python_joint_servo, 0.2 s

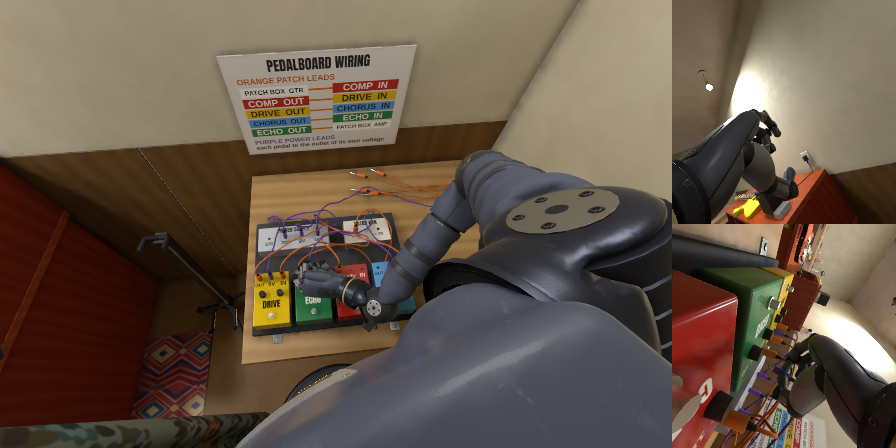R joints 41 44 -122 104 -65 -69 50, 396 -165 106, 90 -25 -35, 27 96 1, 0, tips 20 36 106, 19 55 108, 7 45 62, -10 43 55, -22 42 50. L joints -1 65 -13 139 153 49 -98, 521 285 485, 86 0 -50, -50 0 -86, 33, tips 15 -13 110, 15 -80 110, 7 -43 74, -10 -40 66, -21 -39 60. Torso joints 912. Base. Head -36 58. Camera 106 -40 788, 43 -31 -85, -59 -81 0
right.servo_j([0.722, 0.775, -2.130, 1.822, -1.133, -1.211, 0.878])
right.gripper.move(0.000)
right.move_thumb(0.020, 0.036, 0.106)
right.move_index(0.019, 0.055, 0.108)
right.move_middle(0.007, 0.045, 0.062)
right.move_ring(-0.010, 0.043, 0.055)
right.move_little(-0.022, 0.042, 0.050)
left.servo_j([-0.018, 1.129, -0.228, 2.430, 2.667, 0.854, -1.705])
left.gripper.move(0.033)
left.move_thumb(0.015, -0.013, 0.110)
left.move_index(0.015, -0.080, 0.110)
left.move_middle(0.007, -0.043, 0.074)
left.move_ring(-0.010, -0.040, 0.066)
left.move_little(-0.021, -0.039, 0.060)
torso.move(0.912)
base.move(0.000, 0.000, 0.000)
head.move(-0.630, 1.015)

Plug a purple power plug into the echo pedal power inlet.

right.servo_j([0.724, 0.778, -2.130, 1.825, -1.132, -1.210, 0.878])
right.move_thumb(0.020, 0.044, 0.102)
right.move_index(0.020, 0.047, 0.103)
right.move_middle(0.006, 0.045, 0.062)
right.move_ring(-0.011, 0.043, 0.056)
right.move_little(-0.022, 0.042, 0.051)
left.gripper.move(0.034)
left.move_index(0.015, -0.081, 0.110)
head.move(-0.628, 1.014)
